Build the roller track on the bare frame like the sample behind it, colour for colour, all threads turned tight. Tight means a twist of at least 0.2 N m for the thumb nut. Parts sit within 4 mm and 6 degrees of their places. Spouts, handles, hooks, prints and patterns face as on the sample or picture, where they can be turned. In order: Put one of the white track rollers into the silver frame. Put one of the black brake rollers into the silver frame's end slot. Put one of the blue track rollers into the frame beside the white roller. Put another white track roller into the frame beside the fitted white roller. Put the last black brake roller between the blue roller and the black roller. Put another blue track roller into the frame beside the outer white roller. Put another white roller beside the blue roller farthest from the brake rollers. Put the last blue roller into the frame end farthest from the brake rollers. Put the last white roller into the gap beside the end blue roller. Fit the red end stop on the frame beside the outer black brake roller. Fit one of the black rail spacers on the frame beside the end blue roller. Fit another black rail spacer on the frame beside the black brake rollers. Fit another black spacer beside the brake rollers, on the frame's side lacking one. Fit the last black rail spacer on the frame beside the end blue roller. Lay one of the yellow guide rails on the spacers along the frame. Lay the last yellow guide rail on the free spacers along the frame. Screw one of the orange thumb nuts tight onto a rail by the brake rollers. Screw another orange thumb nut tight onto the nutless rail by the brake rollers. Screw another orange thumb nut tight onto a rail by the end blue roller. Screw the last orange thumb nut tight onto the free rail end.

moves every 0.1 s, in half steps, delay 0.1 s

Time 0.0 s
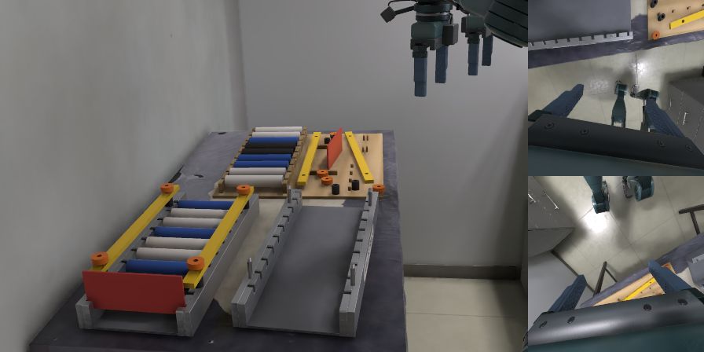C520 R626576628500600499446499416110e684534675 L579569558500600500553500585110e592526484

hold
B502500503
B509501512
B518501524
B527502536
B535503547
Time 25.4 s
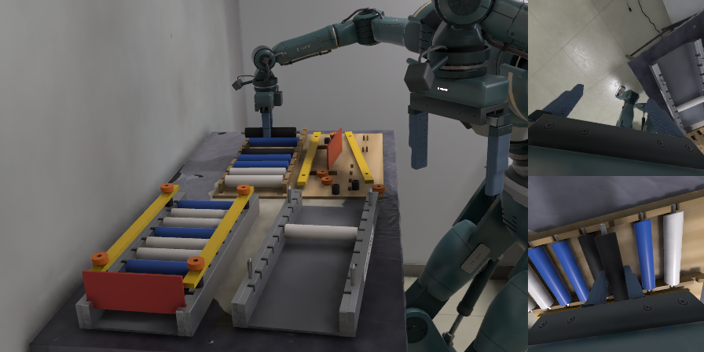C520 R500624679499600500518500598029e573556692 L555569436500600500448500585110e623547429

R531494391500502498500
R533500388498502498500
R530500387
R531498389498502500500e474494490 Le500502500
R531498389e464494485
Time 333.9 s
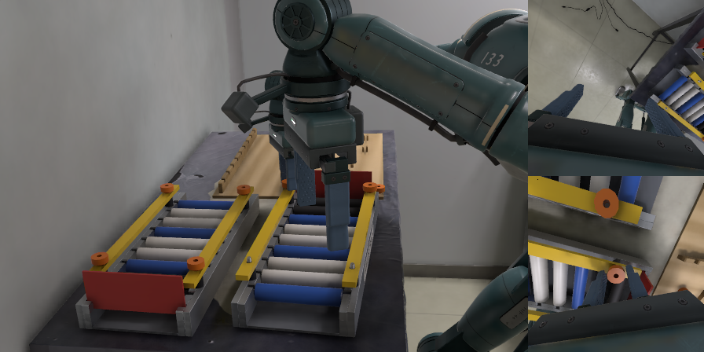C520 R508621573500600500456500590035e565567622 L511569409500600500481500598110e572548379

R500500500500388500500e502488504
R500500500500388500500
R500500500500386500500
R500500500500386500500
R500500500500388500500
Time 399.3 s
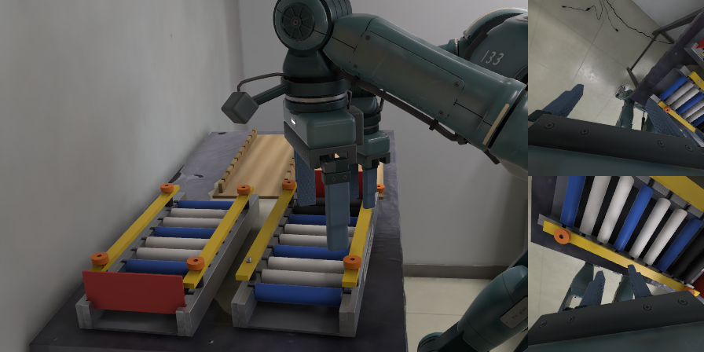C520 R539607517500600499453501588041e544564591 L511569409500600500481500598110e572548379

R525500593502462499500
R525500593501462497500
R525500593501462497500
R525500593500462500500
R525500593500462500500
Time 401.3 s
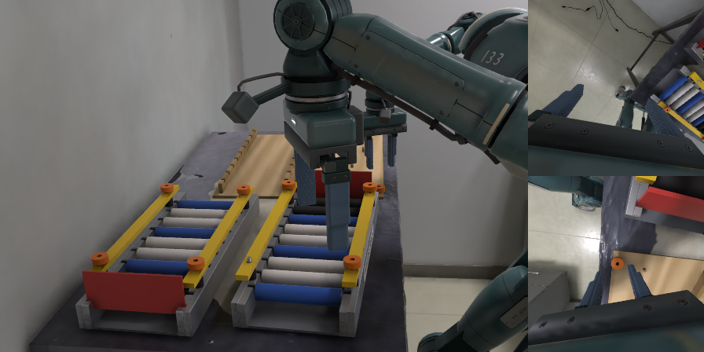C520 R563628605500600500402500482041e626557642 L511569409500600500481500598110e572548379

R501526502
hold
R500504500
R499500498
hold
hold
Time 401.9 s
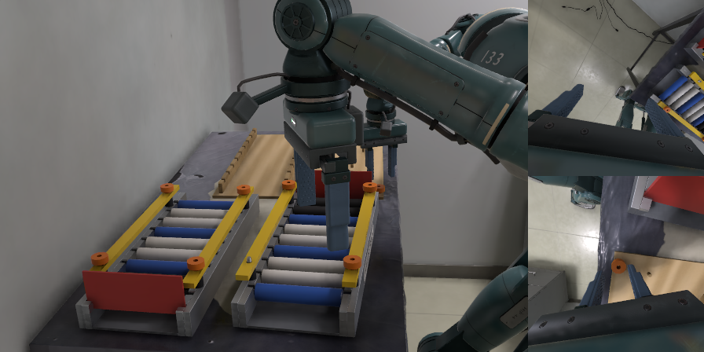C520 R563632606500600500402500482041e626558642 L511569409500600500481500598110e572548379

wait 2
R498508501
R496516500
R494528501
R494536501499500503500
R496534502
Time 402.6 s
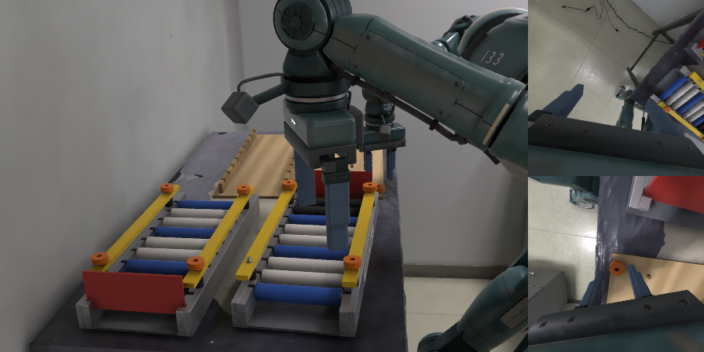C520 R562636606500600500402500482041e624559642 L511569409500600500481500598110e572548379

R498522501
R500510500
hold
hold
hold
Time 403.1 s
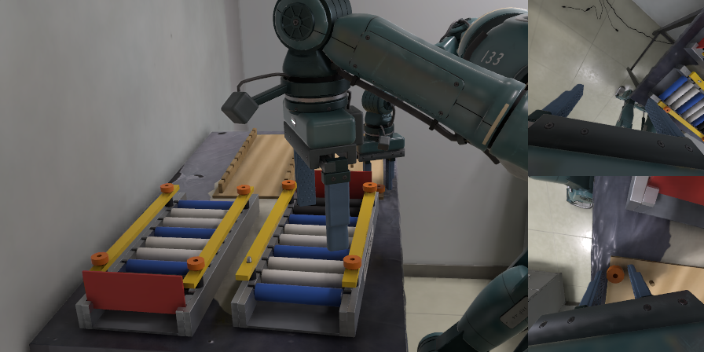C520 R562640606499600500402499482041e623560642 L511569409500600500481500598110e572548379

hold
R502500499500500500482
hold
hold
hold
R500498500
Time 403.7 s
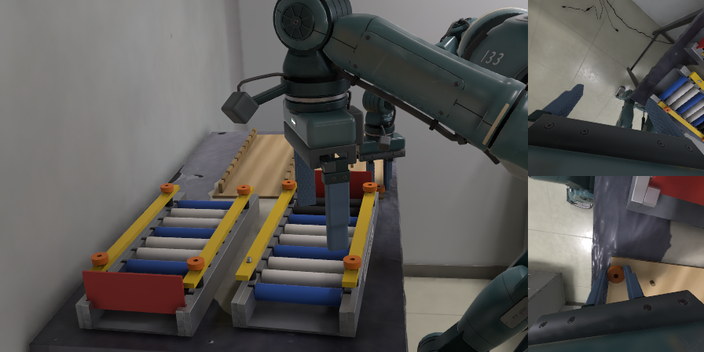C520 R562640606499600500402499482028e623560642 L511569409500600500481500598110e572548379

R500488500
R500472500500498500493
R499446498500498500504
R493422492500496500500
R485406481499492498500
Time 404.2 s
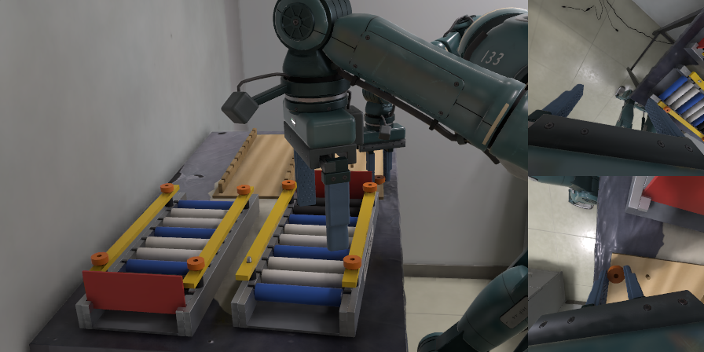C520 R562629605499600500402499480028e625558642 L511569409500600500481500598110e572548379

R477400467499486498500
R466408450500478500500
R457422437502470499500e408510502
R449440423502466499500e383506493
R443456415500462500500
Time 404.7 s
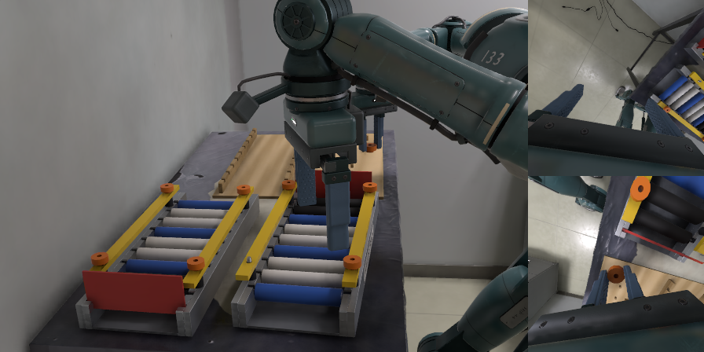C520 R553607591500600500408500460028e608559642 L511569409500600500481500598110e572548379

R441474411500462500500
R441486411500462500500
R443494411498460501500
R443498411498460501500
R441500411498460501500
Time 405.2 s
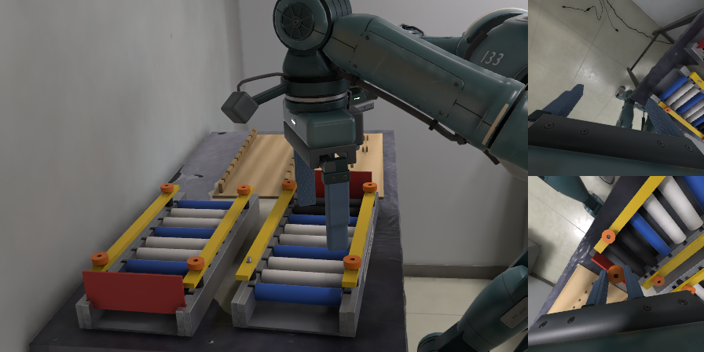C520 R538603568500600500428500430028e576562631 L511569409500600500481500598110e572548379

R442502413500462500500
R444502412500462500500
R444500412500462500500
R441498411499460503500
R441500411499460503500
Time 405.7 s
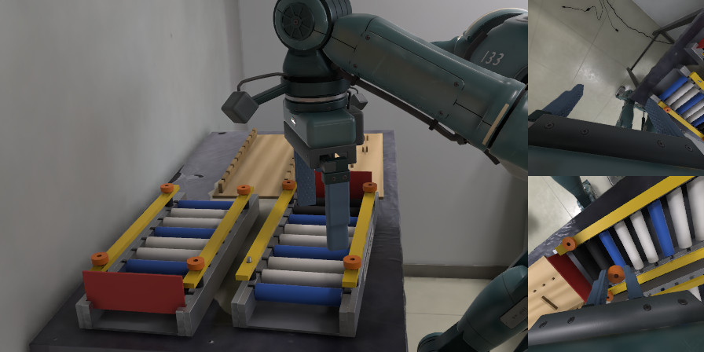C520 R522604545501600500457500410028e555562611 L511569409500600500481500598110e572548379

R442500413498462501500
R442500413500462500500
R442500413501460502500
R441500411499460503500
R441500411498462501500
